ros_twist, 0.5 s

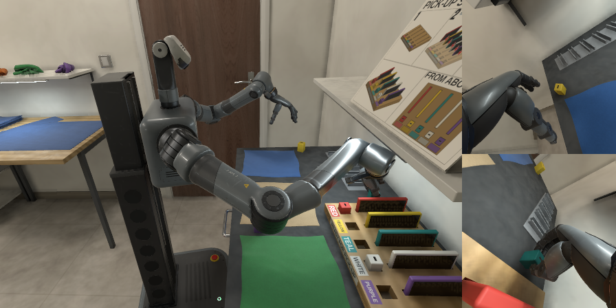R 711 -231 842, 39 -10 -92, 27 96 1, 25, tips 17 26 123, 25 68 124, 6 66 125, -13 41 63. L 549 258 952, 0 0 -100, -100 0 0, 96, tips 17 13 122, 29 -106 123, 6 -107 125, -18 -107 121. Base. Camera 140 -881 1379, 11 89 -45, 99 -15 -5

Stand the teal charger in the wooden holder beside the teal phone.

right_twist: {linear: {x: -0.013, y: 0.005, z: 0.022}, angular: {x: 0.00, y: 0.00, z: 0.00}}
right_gripper: {position: 0.010}
right_thumb: {thumb_x: 0.000, thumb_y: 0.000, thumb_z: 0.000}
right_index: {index_x: 0.000, index_y: 0.000, index_z: 0.000}
right_middle: {middle_x: 0.000, middle_y: 0.000, middle_z: 0.000}
right_ring: {ring_x: 0.000, ring_y: 0.002, ring_z: -0.008}
left_twist: {linear: {x: 0.000, y: 0.000, z: 0.000}, angular: {x: 0.00, y: 0.00, z: 0.00}}
left_gripper: {position: 0.096}
left_thumb: {thumb_x: 0.000, thumb_y: 0.000, thumb_z: 0.000}
left_index: {index_x: 0.000, index_y: 0.000, index_z: 0.000}
left_middle: {middle_x: 0.000, middle_y: 0.000, middle_z: 0.000}
left_ring: {ring_x: 0.000, ring_y: 0.000, ring_z: 0.000}
cmd_vel: {linear: {x: 0.000, y: 0.000}, angular: {z: 0.000}}
